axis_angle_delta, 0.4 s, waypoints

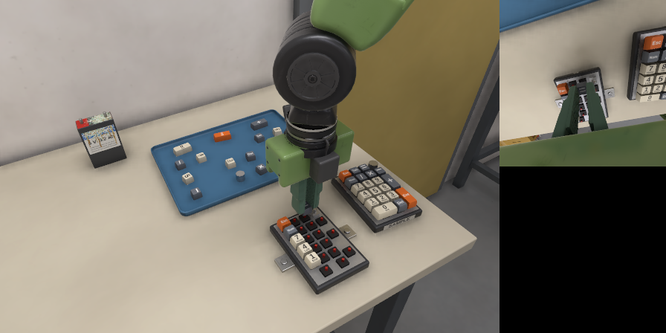R 699 52 40, 0 0 -100, -73 -69 0, 14. Base. Camera 655 434 452, 24 -72 -65, -96 -28 -5

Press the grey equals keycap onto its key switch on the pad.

position: 0.0 0.0 -0.4; rotation: 0.09 0.12 -0.99 0.1; gripper: 0.0
base: 0.0 0.0 0.0
